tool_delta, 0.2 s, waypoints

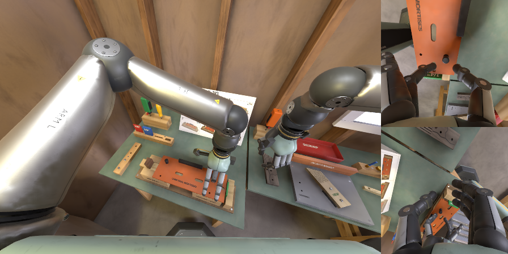R 288 437 243, 1 100 0, 28 0 -96, 30, tips 0 -25 145, 23 23 146, 0 23 146, -23 23 146. L 102 524 222, -1 100 -5, 32 6 95, 33, tips 0 26 145, 23 -98 134, 0 -24 146, -23 -101 130. Base. Camera 1523, 0 74 68, 100 0 0

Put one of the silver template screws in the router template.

R500500500500500500501t500500500i500500500m500500500r500500500 L500500492500500500499t500500500i500496496m500500499r500499499 B501500500
